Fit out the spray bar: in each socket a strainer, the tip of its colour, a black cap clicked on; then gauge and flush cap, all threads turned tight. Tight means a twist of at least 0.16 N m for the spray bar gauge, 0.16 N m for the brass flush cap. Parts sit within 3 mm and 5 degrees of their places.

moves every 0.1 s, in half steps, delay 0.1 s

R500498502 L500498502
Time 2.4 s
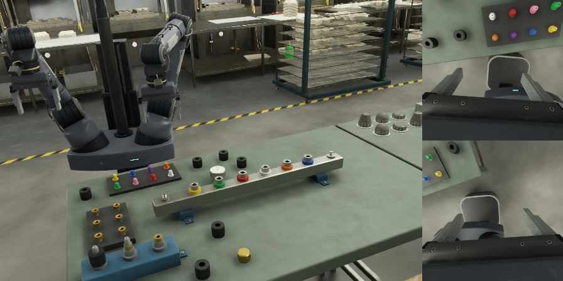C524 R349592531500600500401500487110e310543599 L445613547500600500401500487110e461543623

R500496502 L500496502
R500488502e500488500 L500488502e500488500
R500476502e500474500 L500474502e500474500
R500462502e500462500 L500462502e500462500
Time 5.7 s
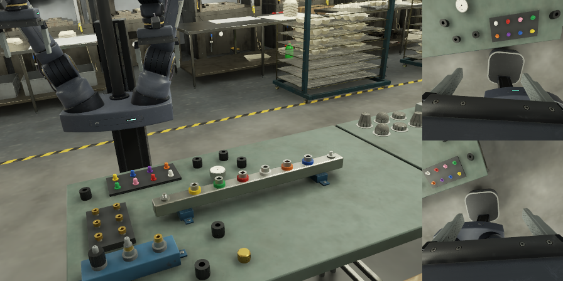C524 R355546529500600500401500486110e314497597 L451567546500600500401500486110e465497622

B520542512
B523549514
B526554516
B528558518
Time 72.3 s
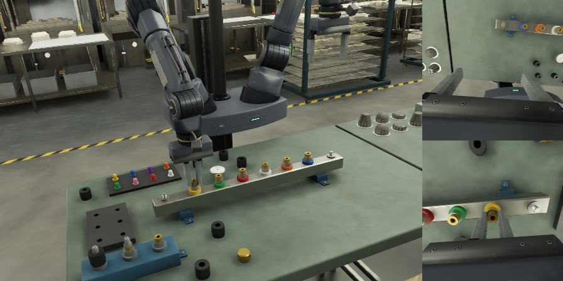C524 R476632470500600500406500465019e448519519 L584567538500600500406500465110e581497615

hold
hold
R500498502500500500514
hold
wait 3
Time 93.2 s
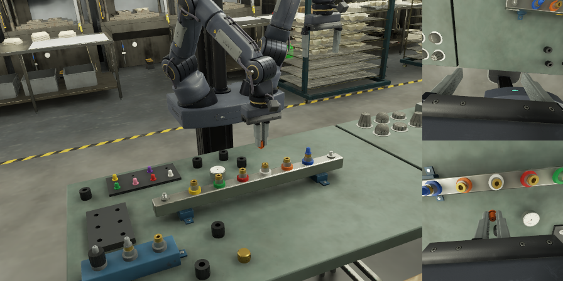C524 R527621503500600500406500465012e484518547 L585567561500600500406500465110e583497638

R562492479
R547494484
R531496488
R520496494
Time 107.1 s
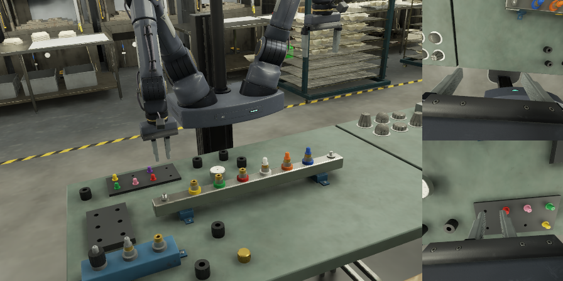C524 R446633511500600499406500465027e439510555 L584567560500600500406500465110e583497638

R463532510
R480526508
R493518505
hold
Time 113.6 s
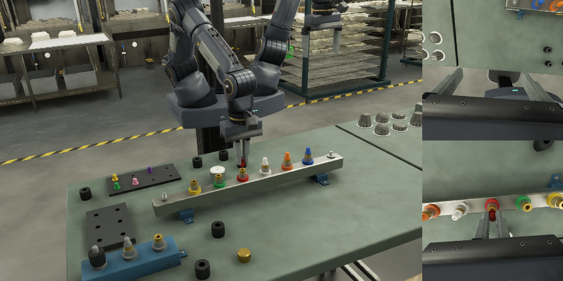C524 R511626483500600500406500465012e476524539 L585567560500600500406500465110e583497638

R500510502
R498506502
R498504502
hold
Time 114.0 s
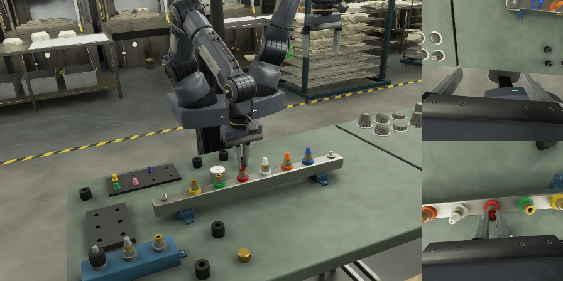C524 R511628483500600500406500465012e476525538 L585567561500600500406500465110e583497638

R500498502
hold
R500498502498500500510
R500498502498500500505
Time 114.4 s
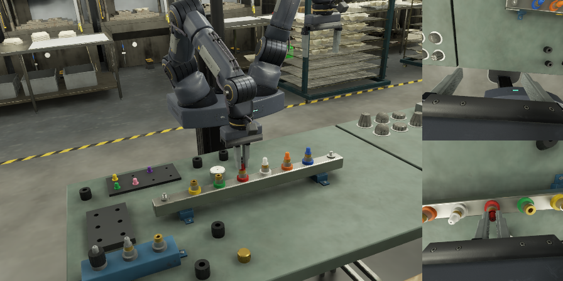C524 R511629483500600500406500465012e476526538 L585567561500600500406500465110e583497638

hold
hold
hold
hold
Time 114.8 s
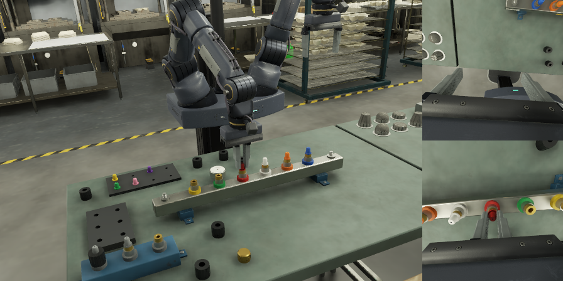C524 R511629483500600499406500465017e476525538 L585567561500600500406500465110e583497638

R498496502500500500510
R498482502
R493464503
R470458508
R438466513
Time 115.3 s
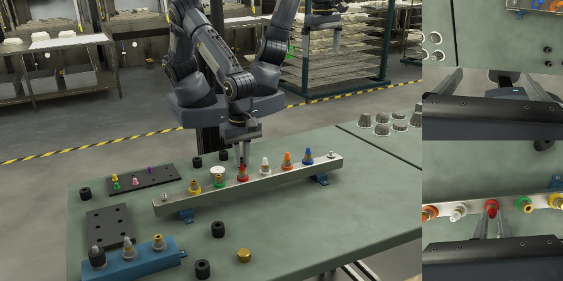C524 R510625483500600499406500465019e475524539 L585567560500600500406500465110e583497638

R408480519
R393492522
R386502524
R386506524
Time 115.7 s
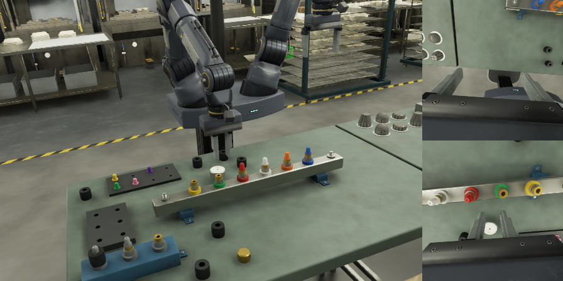C524 R497621486500600499406500465027e465517544 L585567561500600500406500465110e583497638

R388508525
R386508524
R389510523
R387514522
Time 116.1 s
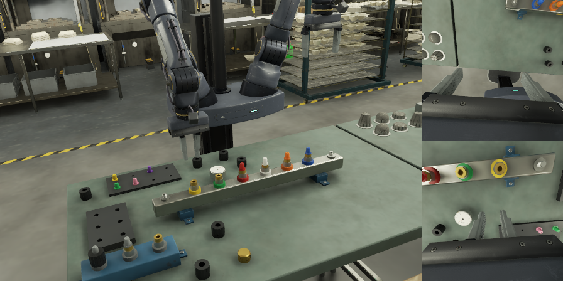C524 R471622491500600499406500465027e452513548 L585567561500600500406500465110e583497638

R391516523502500500500
R386518524
R388520525
R388524525
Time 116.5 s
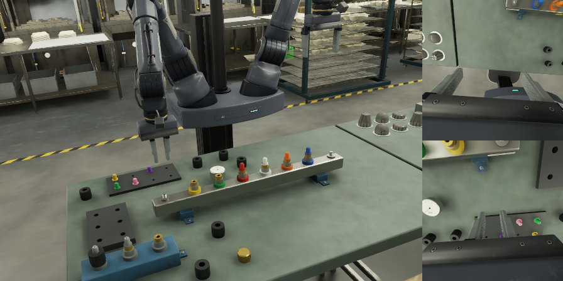C524 R448626495500600500406500465027e442512551 L584567560500600500406500465110e583497638

R393526522
R393528522
R401530521
R420532519
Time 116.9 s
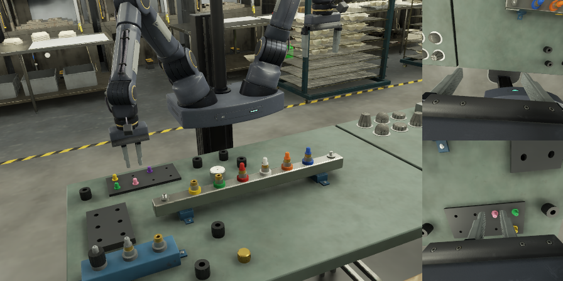C524 R425631500500600500406500465027e432515552 L584567560500600500406500465110e583497638

R437534515
R453534510500500500500
R474526507
R487522505
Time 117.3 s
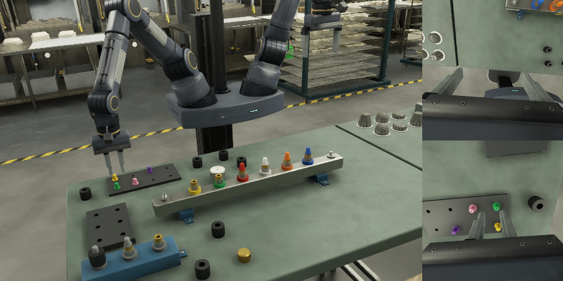C524 R411638503500600500406500465027e425520551 L584567560500600500406500465110e583497638

R497512503
hold
hold
hold
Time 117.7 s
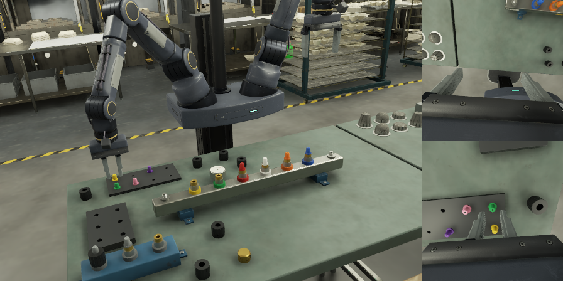C524 R409642503500600500406500465027e424522549 L584567560500600500406500465110e583497638

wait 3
R502496500
hold
R502498502
hold
R502502502
R500514502
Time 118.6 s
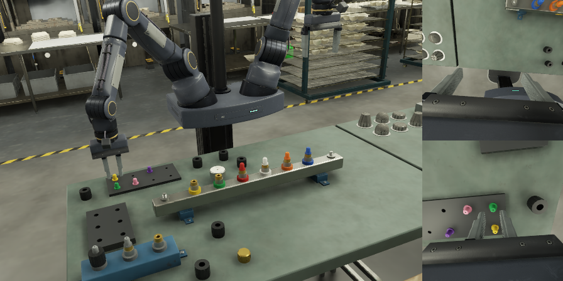C524 R410642503500600500406500465027e424522549 L584567560500600500406500465110e583497638

R500528500
R498536502
R500534502
R500526502498500500500
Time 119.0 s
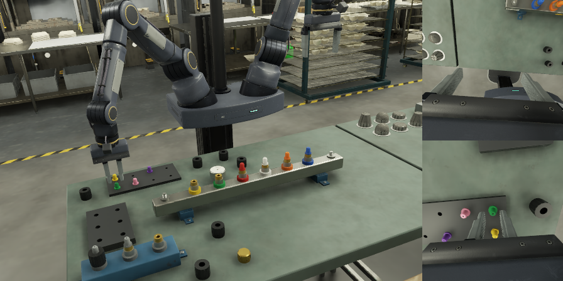C524 R409647503500600500406500465027e423525547 L584567560500600500406500465110e583497638

R502518502
hold
hold
hold
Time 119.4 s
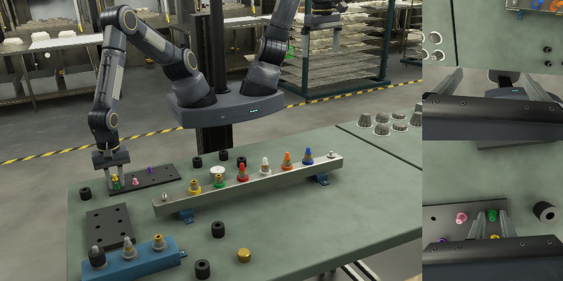C524 R409651503500600500406500465027e423528545 L584567560500600500406500465110e583497638

R502498502500500500480
hold
hold
hold
hold
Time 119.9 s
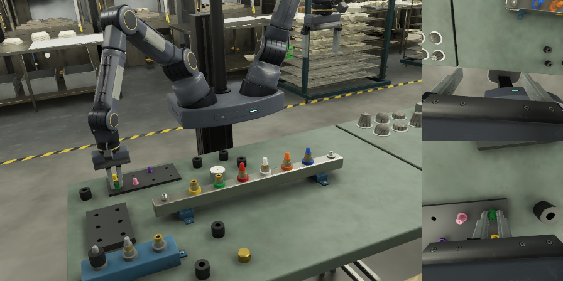C524 R409651503500600500406500465012e423528545 L584567560500600500406500465110e583497638

hold
R500488502
R502472500
R513454497
R533440491
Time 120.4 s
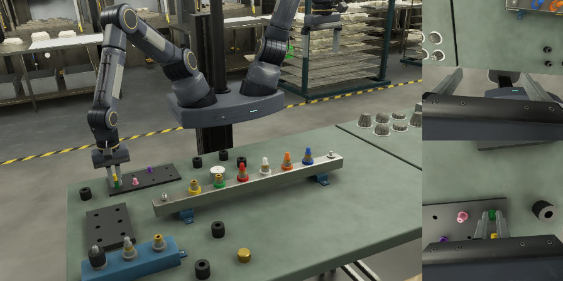C524 R409649503500600500406500465012e423526546 L584567560500600500406500465110e583497638

R556436486
R578438478
R591446475
R598456472
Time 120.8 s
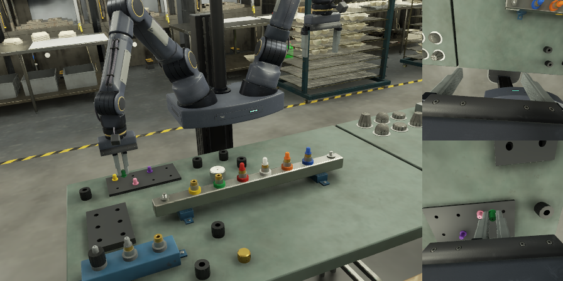C524 R420637499500600499406500465012e429518549 L584567560500600500406500465110e583497638

R601462471
R601468471
R605470470
R605472470
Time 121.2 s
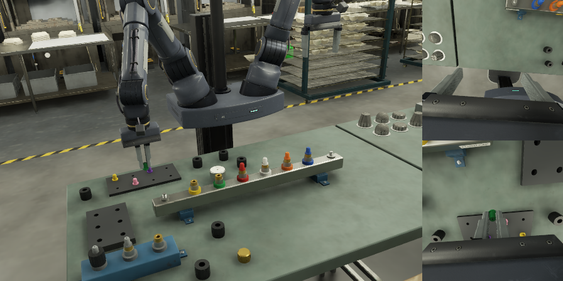C524 R440629493500600500406500465012e439515549 L584567560500600500406500465110e583497638

R603474469
R603478469
R605480470
R605480470
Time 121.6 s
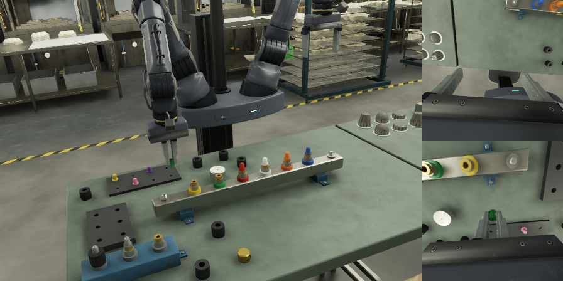C524 R461624486500600500406500465012e449515546 L584567560500600500406500465110e583497638

R598482472
R591484475
R577488478
R561490483
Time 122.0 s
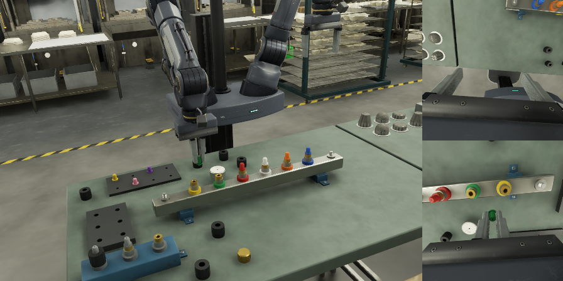C524 R480621481500600500406500465012e460518542 L585567560500600500406500465110e583497638

R544494487
R530494492
R517498496
hold
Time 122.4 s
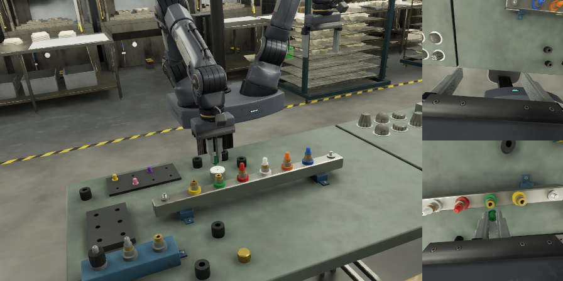C524 R492619477500600500406500465012e465521540 L585567560500600500406500465110e583497638

hold
R500498502
hold
R500506502
R498522502
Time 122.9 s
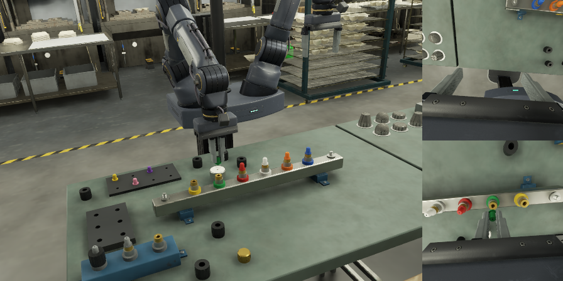C524 R493619476501600500406500465012e466521539 L585567561500600500406500465110e583497638

R496532501500500502500
R498534502
R500526502
R499520504
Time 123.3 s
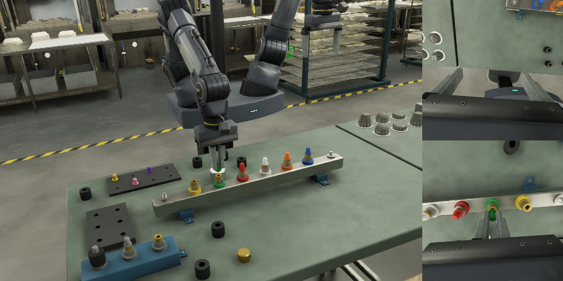C524 R493624476500600500406500465012e467524537 L585567560500600500406500465110e583497638

R498514502
R498508502
R500504502
R500502502
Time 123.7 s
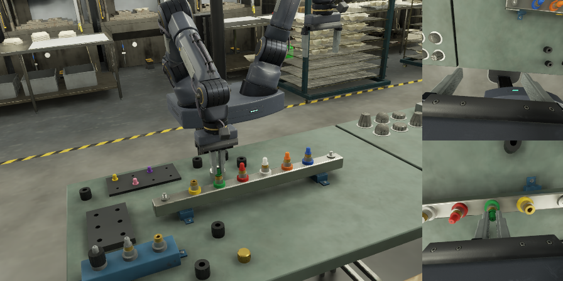C524 R493628476500600500406500465012e467525536 L585567560500600500406500465110e583497638

hold
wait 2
R500498502500500500510
R500498502500500500505
hold
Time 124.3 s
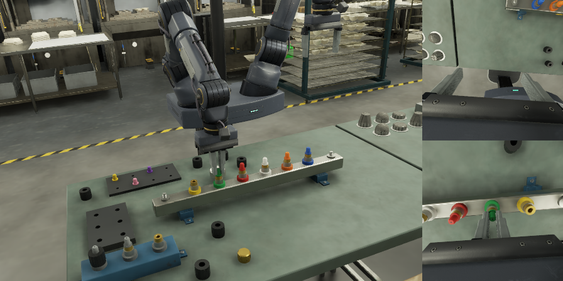C524 R493628476500600500406500465012e468525536 L585567561500600500406500465110e583497638

hold
hold
hold
R500490502500500500510
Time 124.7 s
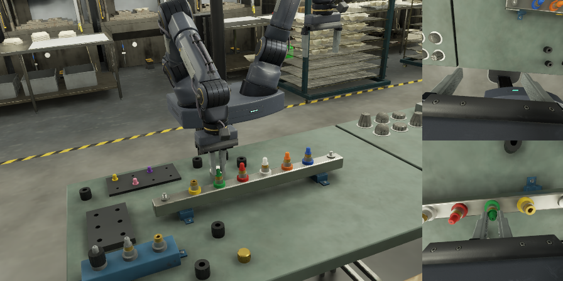C524 R493628476500600500406500465017e468526536 L585567561500600500406500465110e583497638

R500472502
R486460509
R461460520
R432472532
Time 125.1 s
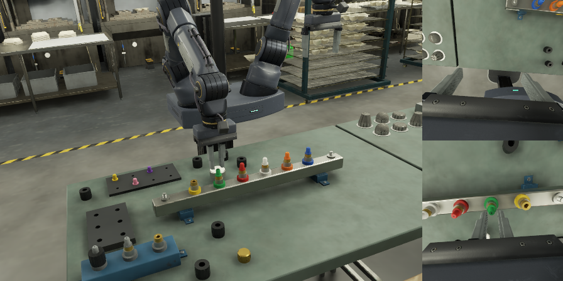C524 R491623477500600500406500465026e466523538 L585567560500600500406500465110e583497638

R411486540
R400496546
R400502546
R402506546
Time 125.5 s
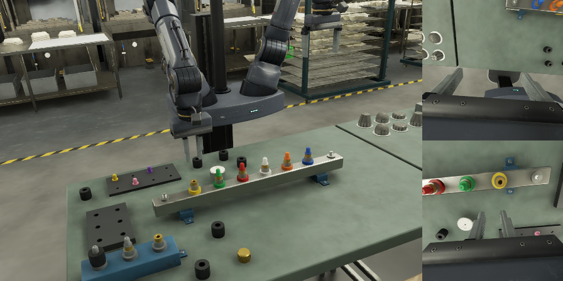C524 R473621485500600500406500465027e456515545 L584567561500600500406500465110e583497638

R399508548
R402510546
R399512548
R399514548
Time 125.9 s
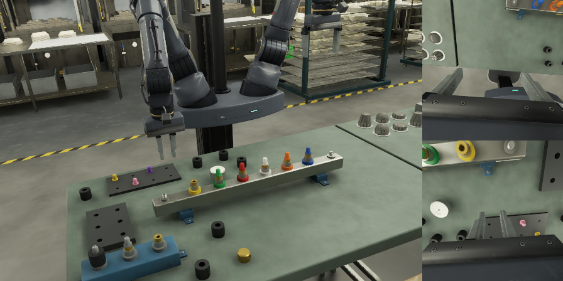C524 R453623495500600500406500465027e446511551 L585567561500600500406500465110e583497638

R399516548
R402518546
R404522546
R402524546
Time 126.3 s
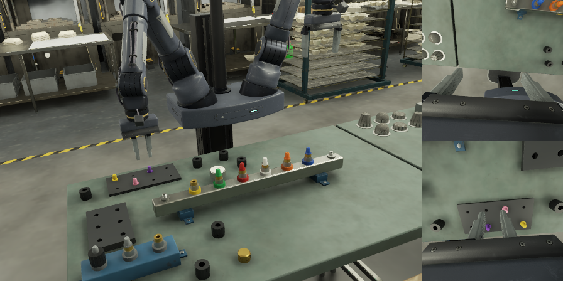C524 R433627504500600500406500465027e437510556 L584567560500600500406500465110e583497638

R404526545500500500500
R409530543
R422532538
R436534531
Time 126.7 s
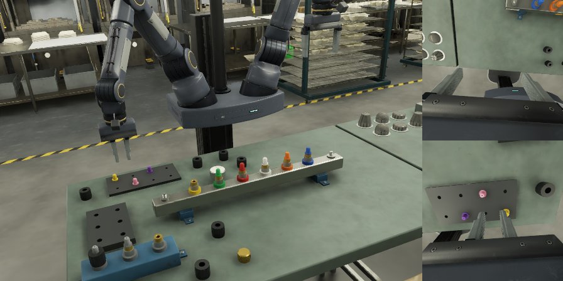C524 R413633513500600500406500465027e428512559 L584567560500600500406500465110e583497638

R454534523
R470530516
R484524509
R493514505
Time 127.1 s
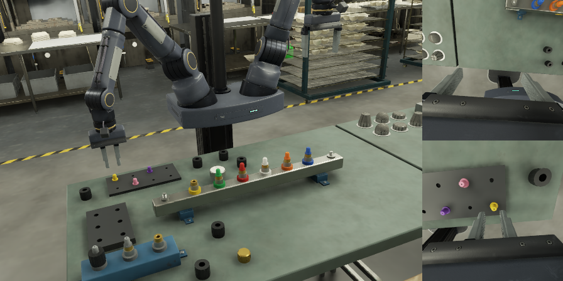C524 R405640517500600500406500465027e423516557 L584567560500600500406500465110e583497638

R500506502
hold
hold
hold
R500514502
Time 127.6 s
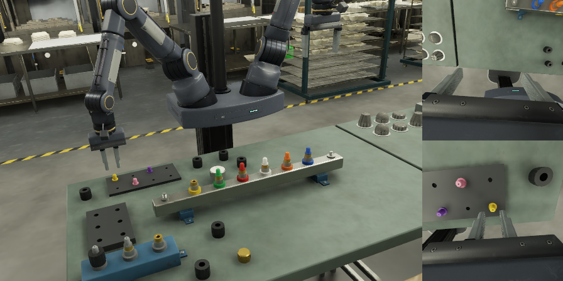C524 R404641517500600500406500465027e422517556 L584567560500600500406500465110e583497638

R498530502
R498538502
R500536502
R502528502
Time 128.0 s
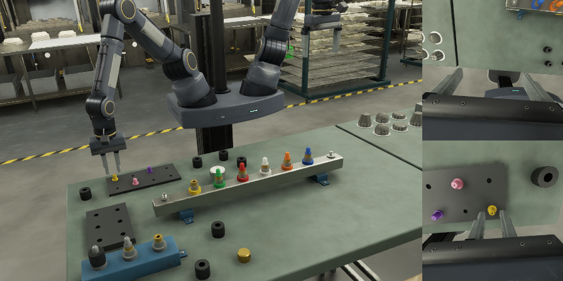C524 R404646517500600500406500465027e421520553 L584567560500600500406500465110e583497638

R502518502
hold
hold
R500498502
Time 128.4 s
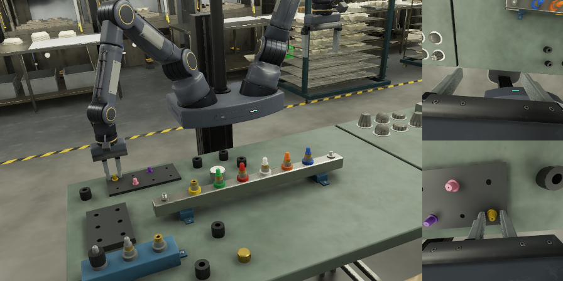C524 R404651517500600500406500465027e420523551 L584567560500600500406500465110e583497638

R500500502500500498480
hold
R502498502500500500500
hold
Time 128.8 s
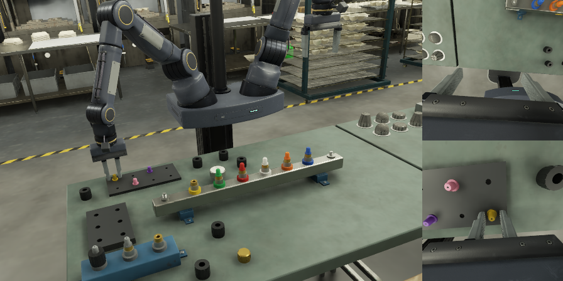C524 R404651517501600500406501465025e419524551 L584567560500600500406500465110e583497638

hold
hold
R500490502
R502474502
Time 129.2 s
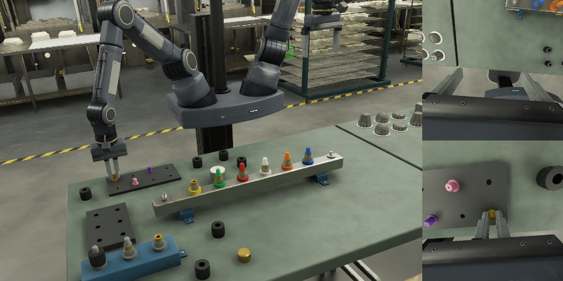C524 R404651517500600500406500465012e419523551 L584567560500600500406500465110e583497638

R511454496
R528438486
R547436471
R566440459
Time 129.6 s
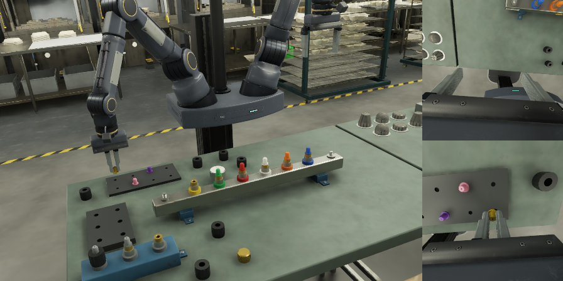C524 R407641515500600500406500465012e422518554 L584567560500600500406500465110e583497638

R581448450
R585454447
R586460445
R586468445
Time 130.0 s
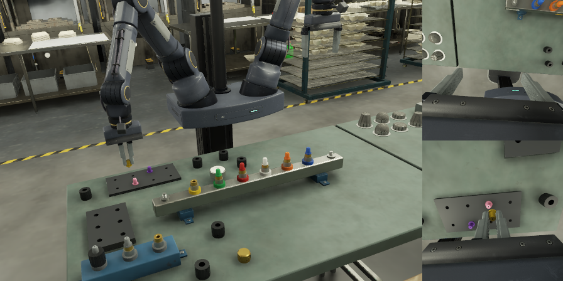C524 R423631504500600500406500465012e431513555 L584567560500600500406500465110e583497638

R588472445
R590474444
R590474444
R590478444
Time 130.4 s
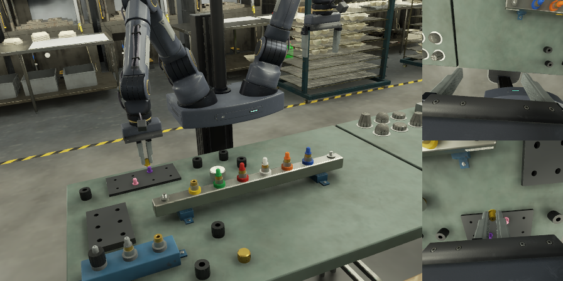C524 R441625492500600500406500465012e439513550 L584567560500600500406500465110e583497638

R590478444
R591480442
R588482445
R578486452
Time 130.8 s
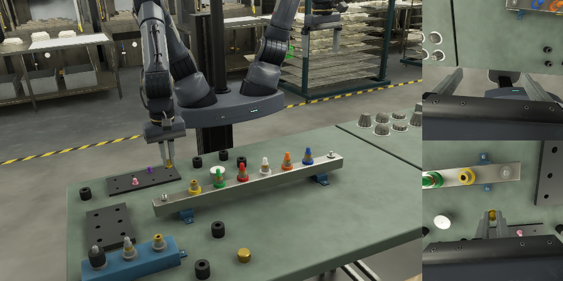C524 R460621480500600500406500465012e448517544 L585567560500600500406500465110e583497638

R564488461
R554490467
R540492476
R530494484
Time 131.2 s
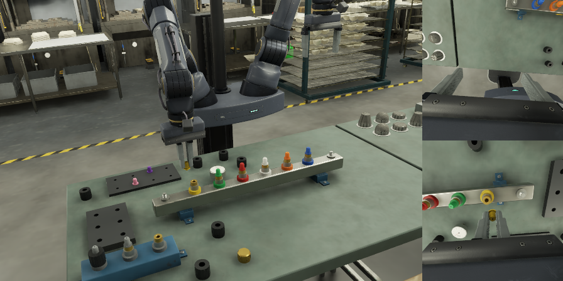C524 R471619473500600500406500465012e456522539 L585567560500600500406500465110e583497638

R516496491
hold
hold
hold
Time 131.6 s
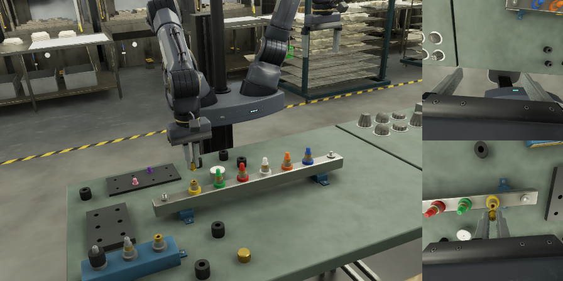C524 R476619470500600500406500465012e459524537 L585567561500600500406500465110e583497638

hold
hold
R498500502
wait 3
R500512502
R498528502
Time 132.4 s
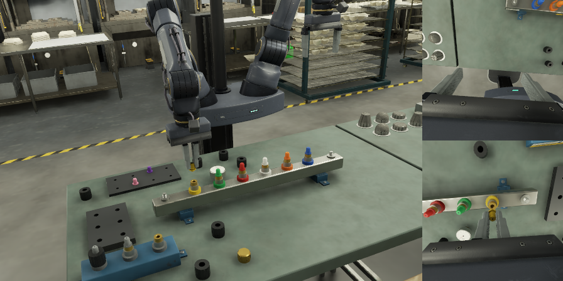C524 R475619470500600500406500465012e459524537 L585567560500600500406500465110e583497638

R497536503500500502500
R499532504
R502522502
R500518502
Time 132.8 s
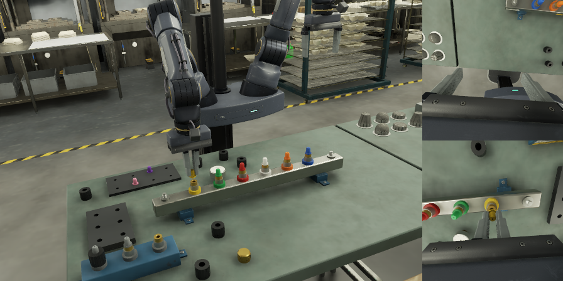C524 R475625470500600500406500465012e459526535 L585567560500600500406500465110e583497638

R498510502
R500506502
hold
hold
